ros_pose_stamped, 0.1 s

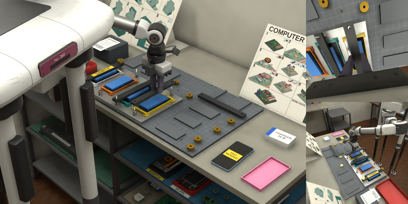R 648 -87 938, 1 0 -100, -28 -96 0, 23. Base. Camera -774 -891 1929, 73 42 -54, 49 -87 -2
pose: {position: {x: 0.6475, y: -0.0867, z: 0.9381}, orientation: {x: -0.990, y: 0.144, z: -0.003, w: 0.001}}
gripper: {position: 0.0232}
base: {forward: 0.0000, left: 0.0000, turn_left: 0.000}

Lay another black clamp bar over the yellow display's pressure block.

pose: {position: {x: 0.6456, y: -0.0861, z: 0.9331}, orientation: {x: -0.990, y: 0.144, z: -0.003, w: 0.001}}
gripper: {position: 0.0164}
base: {forward: 0.0002, left: 0.0000, turn_left: 0.000}
